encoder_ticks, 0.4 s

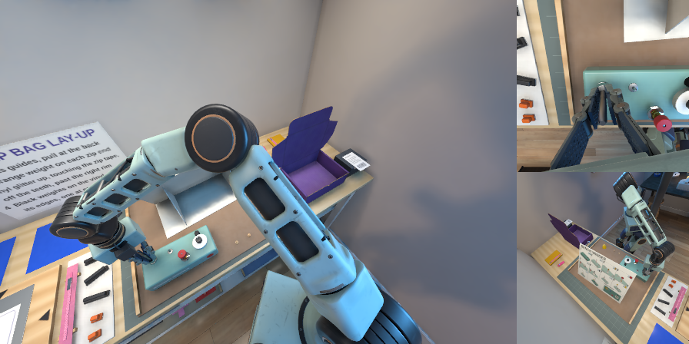R joints -55 55 52 90 -48 60 -122, 41 549 924, -1 1 -100, 89 -46 -1, 13. Torso joints 393. Base. Camera -5 154 1527, 63 20 -75, 29 -96 0
1417,2671,2638,3069,1505,2726,662,13,393,0,0,2048

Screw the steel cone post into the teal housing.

1385,2663,2583,3065,1539,2698,871,13,392,0,0,2048
